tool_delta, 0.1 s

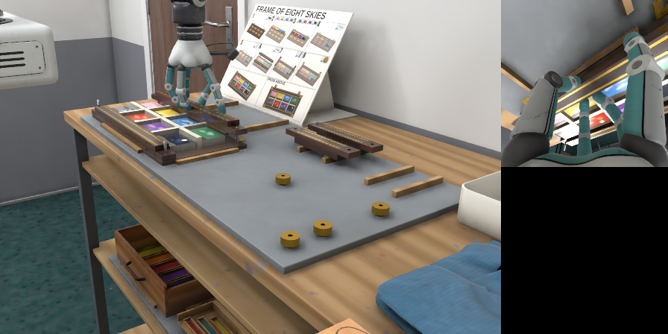R -141 302 1218, -1 100 0, -83 -1 -55, 29, tips 0 -23 147, 89 -29 145, 13 18 146, -13 18 146, -89 -29 145. Base. Camera 369, 0 36 93, 100 0 0

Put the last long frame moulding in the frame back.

R500500503500500500485t500514494i500500500m500490496r501489495l499500500
